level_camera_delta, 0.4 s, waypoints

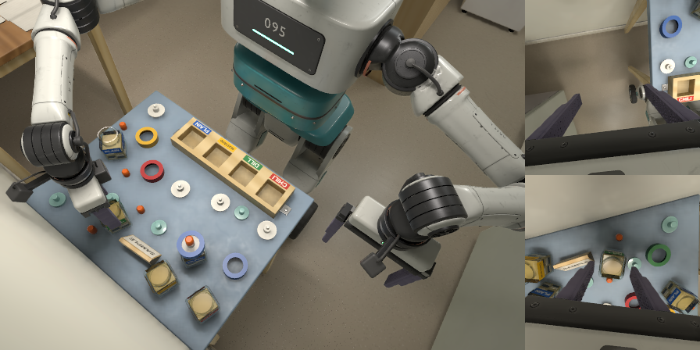R -282 710 275, 0 100 0, -52 0 85, 72. L 239 617 154, 0 100 0, -80 0 60, 128. Base. Camera 800, 8 88 46, 100 -9 0

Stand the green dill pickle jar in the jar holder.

R500540500 L500501500 B500500500
